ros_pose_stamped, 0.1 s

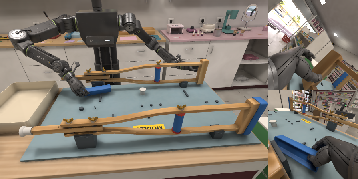R 464 -66 56, -19 46 -87, 93 37 0, 9, tips 17 32 102, 18 54 106, 6 52 104, -10 48 102, -23 49 92. L 334 654 109, 100 1 7, 2 -99 -13, 52, tips 12 -7 105, 20 -72 106, 5 -72 105, -8 -34 55, -18 -33 50. Base. Camera 1203 166 551, -83 5 -55, 7 100 -1
right_pose: {position: {x: 0.4644, y: -0.0656, z: 0.0563}, orientation: {x: -0.543, y: -0.799, z: -0.144, w: 0.214}}
right_gripper: {position: 0.0087}
right_thumb: {thumb_x: 0.0170, thumb_y: 0.0316, thumb_z: 0.1016}
right_index: {index_x: 0.0177, index_y: 0.0543, index_z: 0.1057}
right_middle: {middle_x: 0.0060, middle_y: 0.0517, middle_z: 0.1044}
right_ring: {ring_x: -0.0099, ring_y: 0.0483, ring_z: 0.1018}
right_little: {little_x: -0.0228, little_y: 0.0487, little_z: 0.0921}
left_pose: {position: {x: 0.3343, y: 0.6544, z: 0.1092}, orientation: {x: -0.682, y: 0.041, z: -0.728, w: 0.049}}
left_gripper: {position: 0.0518}
left_thumb: {thumb_x: 0.0124, thumb_y: -0.0074, thumb_z: 0.1047}
left_index: {index_x: 0.0203, index_y: -0.0720, index_z: 0.1057}
left_middle: {middle_x: 0.0051, middle_y: -0.0717, middle_z: 0.1055}
left_ring: {ring_x: -0.0083, ring_y: -0.0343, ring_z: 0.0548}
left_little: {little_x: -0.0183, little_y: -0.0327, little_z: 0.0499}
base: {forward: 0.0000, left: 0.0000, turn_left: 0.000}

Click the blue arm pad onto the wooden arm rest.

right_pose: {position: {x: 0.4768, y: -0.0690, z: 0.0728}, orientation: {x: -0.543, y: -0.799, z: -0.144, w: 0.215}}
right_gripper: {position: 0.0000}
right_thumb: {thumb_x: 0.0170, thumb_y: 0.0667, thumb_z: 0.0786}
right_index: {index_x: 0.0159, index_y: 0.0206, index_z: 0.0868}
right_middle: {middle_x: 0.0044, middle_y: 0.0362, middle_z: 0.0964}
right_ring: {ring_x: -0.0098, ring_y: 0.0424, ring_z: 0.0988}
right_little: {little_x: -0.0227, little_y: 0.0486, little_z: 0.0921}
left_pose: {position: {x: 0.3342, y: 0.6541, z: 0.1093}, orientation: {x: -0.682, y: 0.041, z: -0.728, w: 0.049}}
left_thumb: {thumb_x: 0.0125, thumb_y: -0.0071, thumb_z: 0.1051}
left_index: {index_x: 0.0206, index_y: -0.0726, index_z: 0.1058}
left_middle: {middle_x: 0.0051, middle_y: -0.0715, middle_z: 0.1054}
left_ring: {ring_x: -0.0083, ring_y: -0.0342, ring_z: 0.0543}
left_little: {little_x: -0.0181, little_y: -0.0327, little_z: 0.0500}
base: {forward: 0.0000, left: -0.0001, turn_left: 0.000}
